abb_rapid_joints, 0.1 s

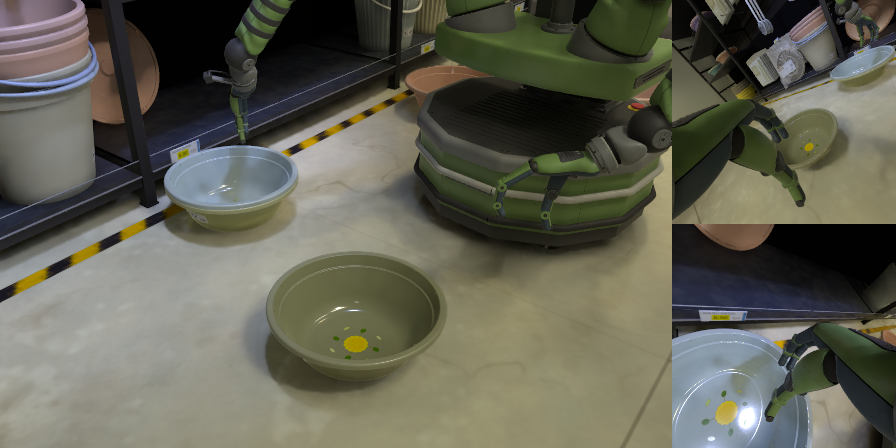R joints -1 71 -47 84 -7 37 115, 573 -535 208, 7 10 -99, -58 -81 -12, 63, tips 15 3 145, 23 81 144, 6 81 143. L joints 47 46 16 120 -84 -30 -1, 550 293 296, 25 -24 -94, -66 66 -34, 80, tips 15 6 144, 23 -88 144, 6 -88 144. Torso joints 12. Camera 1478 771 892, -59 -62 -52, -72 69 -1
T_ROB_R: MoveAbsJ [-1.5,70.9,-46.6,84.4,-6.5,36.5,115.0], vmax, fine, tool0;
T_ROB_R: g_MoveTo 62.9;
T_ROB_R: Set_thumb [15.4,2.8,145.3];
T_ROB_R: Set_index [23.1,80.8,143.7];
T_ROB_R: Set_middle [5.8,80.8,143.4];
T_ROB_L: MoveAbsJ [46.8,46.5,16.2,119.8,-84.2,-29.6,-1.4], vmax, fine, tool0;
T_ROB_L: g_MoveTo 79.7;
T_ROB_L: Set_thumb [15.1,6.3,143.6];
T_ROB_L: Set_index [23.1,-88.4,143.8];
T_ROB_L: Set_middle [6.0,-88.3,143.7];
Set_torso [12.3];

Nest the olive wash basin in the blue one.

T_ROB_R: MoveAbsJ [-7.9,71.2,-45.0,87.1,-4.7,37.2,118.3], vmax, fine, tool0;
T_ROB_R: g_MoveTo 62.6;
T_ROB_R: Set_thumb [15.1,1.4,144.6];
T_ROB_R: Set_index [22.9,81.4,143.4];
T_ROB_R: Set_middle [5.8,80.6,143.3];
T_ROB_L: g_MoveTo 79.6;
T_ROB_L: Set_thumb [15.2,6.5,143.5];
T_ROB_L: Set_index [23.0,-88.9,143.8];
T_ROB_L: Set_middle [6.0,-88.1,143.7];
